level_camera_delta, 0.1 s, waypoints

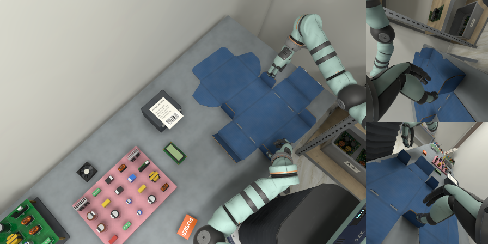R 365 980 555, 6 100 -7, -80 0 -60, 29, tips 13 19 105, 18 60 106, 4 61 106. L 319 984 246, -29 89 35, -76 1 -65, 30, tips 13 -18 104, 18 -61 105, 3 -61 105. Base. Camera 1096, 0 94 33, 100 0 0

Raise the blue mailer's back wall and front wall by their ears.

R496500501501496500501t500499500i500500500m500500500 L503500499500503502499t500501500i500501500m500500500 B500501500
